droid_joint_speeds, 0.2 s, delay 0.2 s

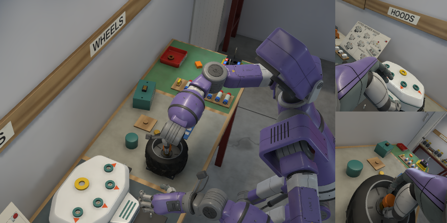R joints 117 -14 -102 63 85 -114 158, 483 75 968, 0 0 -100, 11 -99 0, 30, tips 15 22 124, 24 67 125, 6 68 125, -10 43 56. L joints -21 70 53 123 71 -40 78, 479 369 1091, 50 -65 -57, -79 -61 -1, 53, tips 15 -13 124, 21 -81 125, 4 -81 125, -13 -81 122. Torso joints 440. Base. Camera 369 1076 2149, 9 -71 -70, -98 -19 7

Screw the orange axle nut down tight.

[0.09, 0.54, -0.02, 1.11, -0.75, 0.63, -1.27, 0.62, 0.001, -0.003, -0.005, 0.000, 0.000, 0.000, 0.000, 0.000, 0.000, 0.000, 0.000, 0.000, 0.00, 0.00, 0.02, -0.01, 0.03, -0.01, -0.02, 0.45, 0.000, 0.000, 0.000, 0.000, 0.000, 0.000, 0.000, 0.000, 0.000, 0.000, 0.000, 0.000, -0.004, 0.000, 0.000, 0.00]
